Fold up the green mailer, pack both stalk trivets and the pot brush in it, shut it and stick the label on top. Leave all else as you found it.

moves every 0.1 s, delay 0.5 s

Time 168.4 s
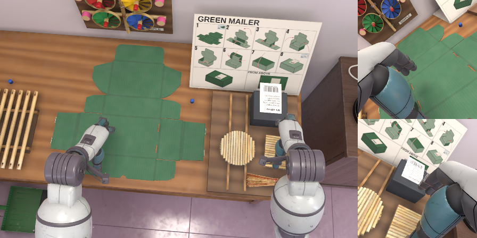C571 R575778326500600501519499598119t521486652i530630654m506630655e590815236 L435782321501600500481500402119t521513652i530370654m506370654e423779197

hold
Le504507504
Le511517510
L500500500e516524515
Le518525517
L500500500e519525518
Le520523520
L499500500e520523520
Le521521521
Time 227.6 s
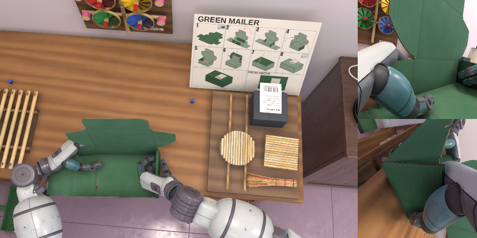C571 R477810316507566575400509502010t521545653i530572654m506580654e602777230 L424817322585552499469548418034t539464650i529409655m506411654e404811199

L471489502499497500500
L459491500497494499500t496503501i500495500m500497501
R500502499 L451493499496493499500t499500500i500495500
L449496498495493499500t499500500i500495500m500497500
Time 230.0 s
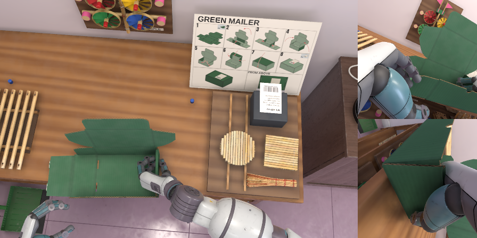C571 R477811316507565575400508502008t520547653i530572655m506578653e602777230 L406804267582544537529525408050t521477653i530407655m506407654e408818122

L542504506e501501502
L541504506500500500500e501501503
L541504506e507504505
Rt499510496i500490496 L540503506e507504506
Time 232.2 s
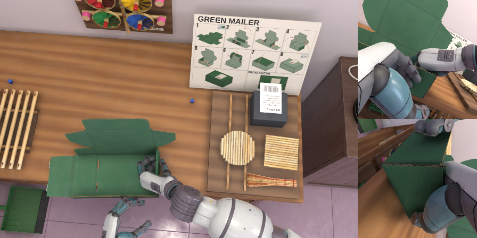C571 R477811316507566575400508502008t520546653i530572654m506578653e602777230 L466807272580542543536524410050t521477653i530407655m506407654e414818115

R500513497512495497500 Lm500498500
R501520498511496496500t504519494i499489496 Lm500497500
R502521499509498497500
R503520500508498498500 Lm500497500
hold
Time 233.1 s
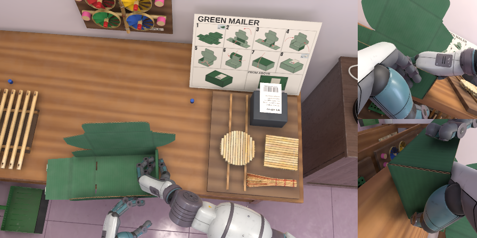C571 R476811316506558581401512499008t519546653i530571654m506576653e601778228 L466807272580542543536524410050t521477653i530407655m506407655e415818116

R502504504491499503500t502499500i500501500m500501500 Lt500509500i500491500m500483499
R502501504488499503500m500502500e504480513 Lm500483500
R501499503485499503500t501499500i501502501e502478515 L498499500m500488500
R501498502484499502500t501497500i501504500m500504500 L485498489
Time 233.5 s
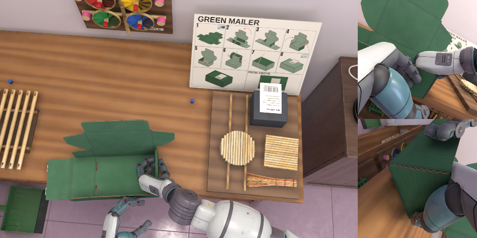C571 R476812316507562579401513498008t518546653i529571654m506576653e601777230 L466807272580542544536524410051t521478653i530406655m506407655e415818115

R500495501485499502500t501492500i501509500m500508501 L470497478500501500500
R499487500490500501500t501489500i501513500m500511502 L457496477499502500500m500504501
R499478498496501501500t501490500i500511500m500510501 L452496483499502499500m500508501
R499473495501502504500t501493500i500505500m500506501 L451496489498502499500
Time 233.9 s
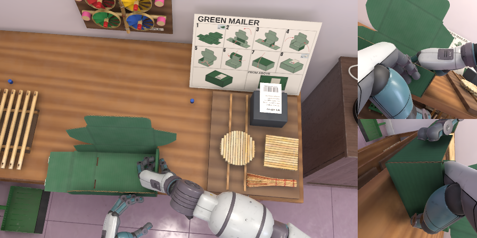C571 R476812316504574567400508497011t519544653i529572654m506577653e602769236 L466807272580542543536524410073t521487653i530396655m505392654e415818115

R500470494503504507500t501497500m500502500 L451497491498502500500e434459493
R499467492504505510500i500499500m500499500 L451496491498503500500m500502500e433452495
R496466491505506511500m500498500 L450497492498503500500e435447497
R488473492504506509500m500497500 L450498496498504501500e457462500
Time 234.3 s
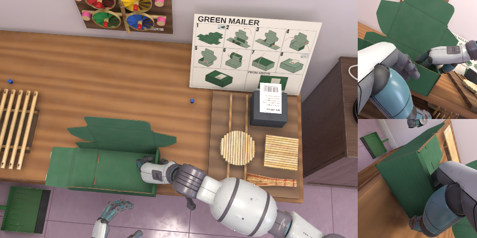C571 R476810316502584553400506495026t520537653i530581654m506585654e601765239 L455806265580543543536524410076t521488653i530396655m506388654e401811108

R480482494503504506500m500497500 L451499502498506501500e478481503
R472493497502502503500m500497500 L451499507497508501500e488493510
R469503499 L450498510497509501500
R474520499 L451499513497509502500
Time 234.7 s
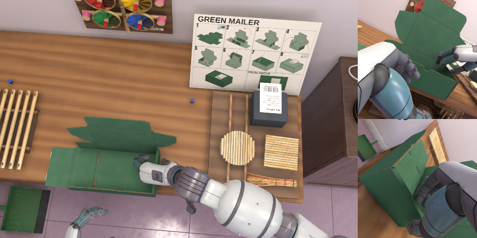C571 R476797314497583556400497500037t521530653i530586654m505590654e605764238 L434804261581543539533521408072t521488653i530396655m506395655e373794105

R483531499500500500500 L455499518497508502500
R491539499 L467498529497507503500
R494541499 L480498540497507503500
R496539500 L489499548498506503500
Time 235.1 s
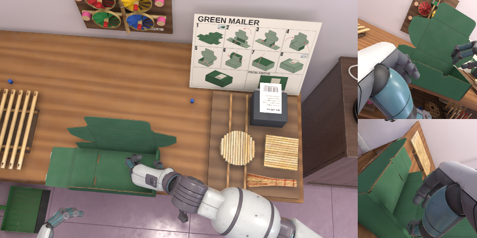C571 R468788311493580560401487506036t521530653i530586654m506587654e601768237 L414803260583546531525519405072t521488653i530396655m506396655e360783106

R497533500 L491500552498505504500
R499527500 L492500552498504504500e484491560
R500523499 L493499552498503504500
R501517500 L496500552497502505500
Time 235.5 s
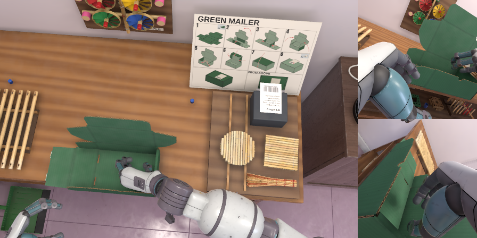C571 R460799311493580559401487506035t521530653i530586654m506586654e594775236 L395803267585548519513515402072t521488653i530396655m506396655e353782119

Rt506499500 L500501553497501507500
Rt508498501 L502504554496499508500
Rt509498501i502500501 L503504552496498508500
Rt510498501 L502502535
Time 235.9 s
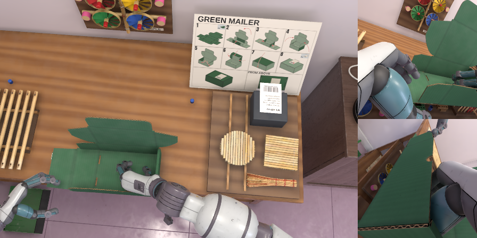C571 R458813311493580560401487506034t519531653i530586654m506586654e592781232 L391803288585552509503513401072t521488653i530396655m506396655e346780144

Rt511498501 L502501515499499502500
Rt512498501
Rt513498502i502501501 L500501501
Rt514498502
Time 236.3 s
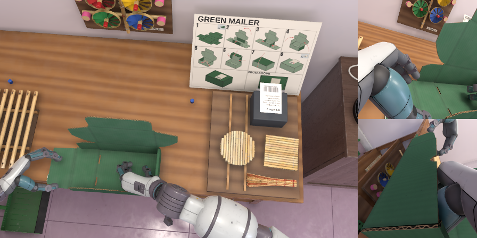C571 R458813311493579561401486506034t516531652i529585654m506586654e591782232 L391803308581559504499508400072t521488653i530396655m506396655e344777168

R501515501t515498502i502501501
L500502503
Rt516497501i502501500 L500503504
Rt517497501 L500503504
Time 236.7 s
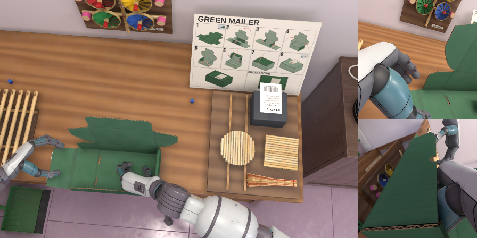C571 R458813311492579561401486506034t516531652i529585654m506586654e591782232 L391803317578562503500505400072t521488653i530396655m506396655e345776176

L500503503
Rt518496500
hold
Rt519496500
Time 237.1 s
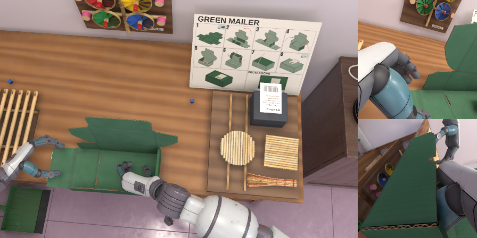C571 R458813311492579561401486506033t517532653i530585655m506586654e591782232 L391803317578563504500506400072t521488653i530396655m506396655e345776176

Rt519497501 L500501502e506508500
Rt520497501 Le515519501
Ri500502501 L500501502e522526502
Rt521497501 Le524526504
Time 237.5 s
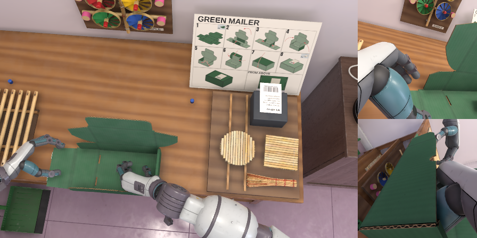C571 R458813311493579561401487505034t518531653i530585654m506586654e591782232 L391804318578563504500506400072t521488653i530396655m506396655e346776177

Le525525505
Rt522497501 Le526524506
Le527523507
Rt523496501 L499501503500500501500e527522509
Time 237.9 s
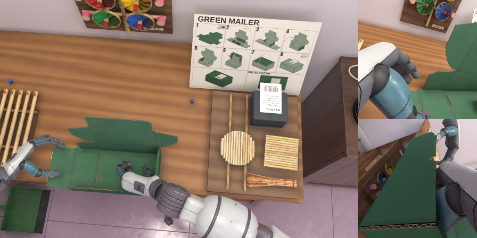C571 R458813311493579561401487505034t519531653i531585654m506586654e591781232 L391804317578562504500506400072t521488653i530396655m506396655e348780177

Ri500501500e501503497 L499502502e524518508
Rt524496500 Le513509505
hold
hold
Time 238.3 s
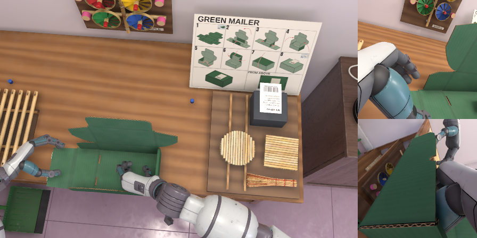C571 R458813311493579561401487505034t519531653i530586655m506586654e591781232 L391804317578562504500506400072t521488653i530396655m506396655e359791179

Rt525495500i500501500
hold
Rt526496500 L502502506
L507503519499504500500
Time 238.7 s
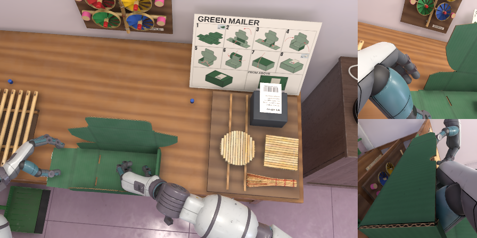C571 R458813311493579561401488505034t519531653i530586655m506586654e592780233 L391804318578563504500506400072t521488653i530396655m506396655e368798182

Rt515497501i499500500 L514504530499507500500
Rt506502501i500497500m500499500 L521504531499508500500
Rt504506499i500495499m500498499 L526506522499506500500
Rt504506499 L529505507
L529505494
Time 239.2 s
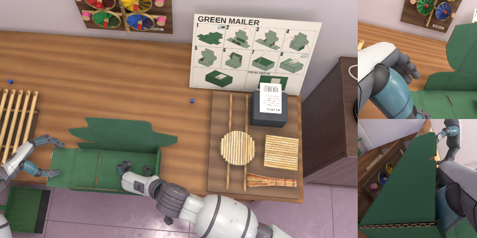C571 R458813311493579562401488505035t519531652i530586655m506586654e591780233 L391804318578563504500506400072t521488653i530396655m506396655e368798182

Rt505503500 L524505483497496499500
Ri501496500m500500501 L516503477494492498500
L508502475491489497500
L506500477489488496500
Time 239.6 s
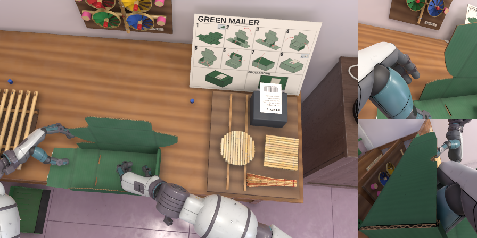C571 R458813311493579561401487506033t517532652i528586655m506585654e592781233 L400805328578563495490505401072t521488653i530396655m506396655e372795197

Rt506501501i502497500 L508499481488487495500
Ri502498500 L511499484487487495500
Rt506500501m500501500 L513498487487487495500i500503500
Rt506499501i502499500 L514498489488487496500i500504500
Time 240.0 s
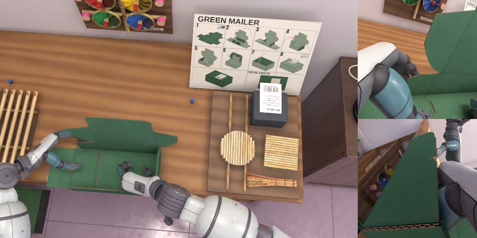C571 R458814311492579561401486506031t516534652i528586654m506584654e592781232 L410806322579562496495501400072t521488653i530396655m506396655e373799189

L516498492487487496500
Rt505498501 L519497495487487497500
L521497498487487498500i499504500
L523497501487488498500
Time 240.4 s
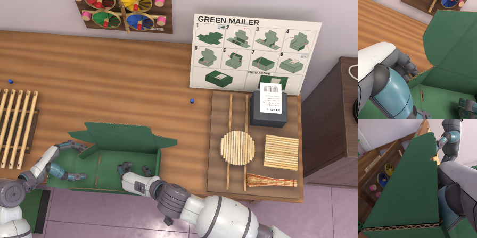C571 R458814311492579561401485506031t516534652i528585655m506584654e592781232 L413805314582557502513484402073t521488653i530394655m506396655e372802177

L525498506487488496500
L527498511488488495500i500503500
L528499518490489496500i501502500
Ri502500500 L525499521493490496500
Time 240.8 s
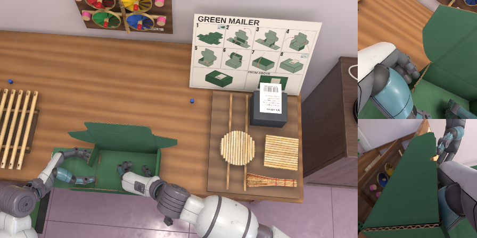C571 R458813311492579561401486506031t516534652i528585654m506585654e592781232 L420803310585553508530466411073t521488653i530395655m506396655e373804174

Rt505497501 L516501516496494498500
L503502504499499499500i501499500
L484502491503505502500
L471503482506510503500i501497500
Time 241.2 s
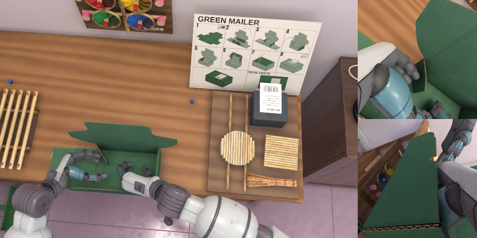C571 R458814311492579561401486506031t516534652i528585654m506585654e592781232 L430801311585550514543449425071t521488653i529397654m506396655e379806179

L465500482509512504500i500497500
L465495485510513503500
Rt505498501 L469484482510511502500
Ri501499500 L473475476510509501500e481492475
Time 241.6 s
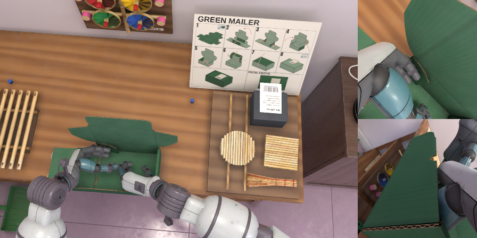C571 R458814311492579561401486506031t516534652i528586654m506585654e592781232 L437800316585548519547443433070t521488653i530399654m506396655e385808185

L477472467509507500500e485495469
L481477461509507499500e489497462
L484487456509506499500e494500454
L488499455508506500500e501504449
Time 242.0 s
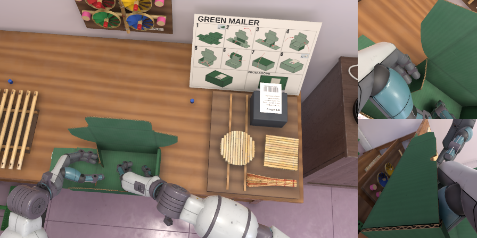C571 R458814311492579561401486506031t516534652i528586654m506585654e592781232 L424799309585551512539453420072t521488653i530396654m506396655e374804175

L491514460507505500500
L494526469506505500500
L497539483505504500500
L499542497504504500500
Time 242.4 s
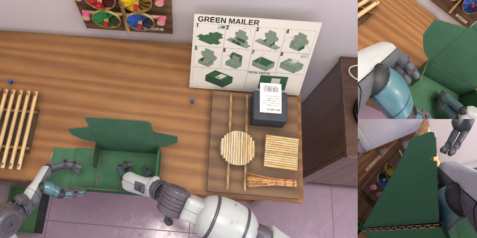C571 R458814311492579561401486506031t516534652i528586654m506585654e592781232 L414789295586551510530466411072t521488653i530396654m506396655e368802162

L499534513504505500500
L500521525504505500500e506506522
L505511533505507502500e502504535
L512506534505510503500e500501540
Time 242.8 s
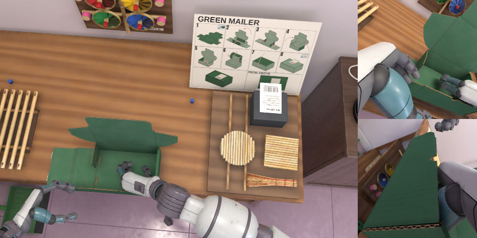C571 R458814311492579561401486506031t516534652i528586654m506585654e592781232 L410792278586550510524477406072t521488653i530396654m506396655e370804142

Rt506499501 L522503529506512504500
L529503520506513504500i500497500
L533504506506514503500i500497500
L531503493505514502500
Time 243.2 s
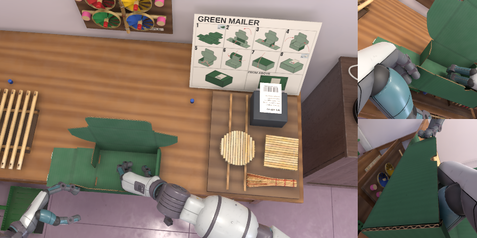C571 R458814311492579561401486506031t516534652i528586654m506585654e592781232 L410805281586550508518484403072t521488653i530397654m506396655e375807142

L526503481504512502500
L519502476503510502500
L509502483i500500501
L502502494500502500500i500501501
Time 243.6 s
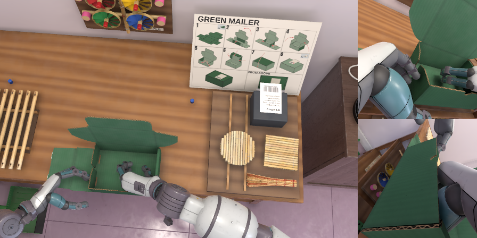C571 R458814311492579561401486506031t516534652i528586654m506585654e592781232 L420806292584554497500494400072t521488653i530396654m506396655e375807159

hold
Li500504500
Rt506498501 L498501505499499499500i500504500
L489501517496494498500i500505500m500502500
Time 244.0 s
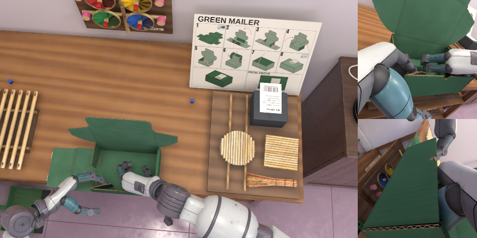C571 R458814311492579561401486506031t516534652i528586654m506585654e592781232 L429807285581557487485499401073t521488653i530394654m506396655e375807157

L478499528494488496500
L467497525494485495500i500503500m501500500
L462497513496483495500i500501500m500499500e503503489
Rt506499501 L461497497499480495500i500499500e510508468
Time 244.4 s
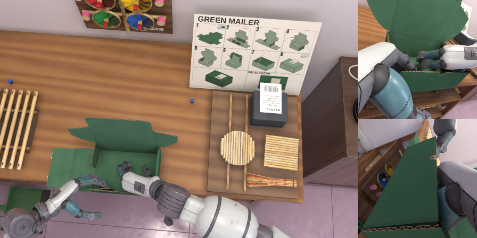C571 R458814311492579561401486506031t516534652i528586654m506585654e592781232 L429807283581557487484500401074t521488653i530393655m506395655e375807156

Ri502498500 L466499482502477495500
L473506470503475495500
L480514463503475495500
L486524462503478495500
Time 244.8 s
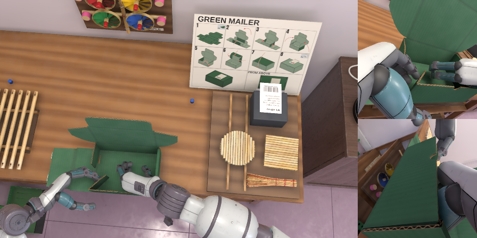C571 R458814311492579561401486506031t516534652i528586654m506585654e592781232 L422806291585553494497494400071t521488653i530397655m506396655e375807159

L491531466504482496500
L495537479503489498500
L498539491501495499500e527505483
Ri502498500 L500539500
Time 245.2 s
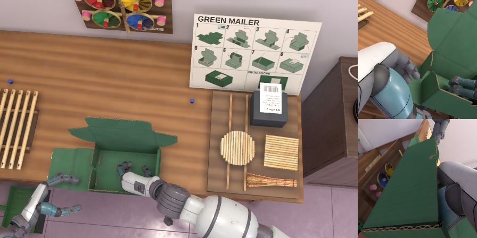C571 R458814311492579561401486506031t516534652i528586654m506585654e592781232 L408805286586547522527494404072t521488653i530397655m506395655e382811141

Rt506498501 L501538504
L502527512
L504515519
L505504525
